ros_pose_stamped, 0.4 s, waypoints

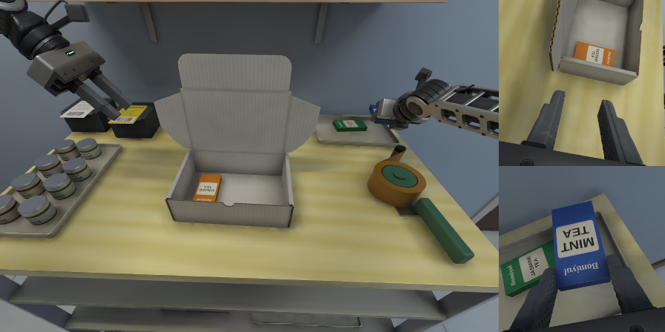R 717 -408 77, 75 -17 -64, -23 -97 -1, 51. L 532 260 206, -6 -61 -79, -100 8 1, 36. Base. Head 0 41. Camera 124 0 409, 75 0 -66, 0 -100 0
right_pose: {position: {x: 0.7168, y: -0.4077, z: 0.0770}, orientation: {x: 0.900, y: -0.106, z: 0.422, w: 0.042}}
right_gripper: {position: 0.0506}
left_pose: {position: {x: 0.5321, y: 0.2599, z: 0.2056}, orientation: {x: 0.644, y: -0.692, z: 0.217, w: 0.243}}
left_gripper: {position: 0.0356}
base: {forward: 0.0000, left: 0.0000, turn_left: 0.000}
head: {pan: -0.001, tilt: 0.721}

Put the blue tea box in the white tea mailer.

right_pose: {position: {x: 0.6160, y: -0.3397, z: 0.1487}, orientation: {x: 0.931, y: -0.090, z: 0.353, w: 0.032}}
right_gripper: {position: 0.0493}
left_pose: {position: {x: 0.5318, y: 0.2600, z: 0.2060}, orientation: {x: 0.644, y: -0.692, z: 0.217, w: 0.242}}
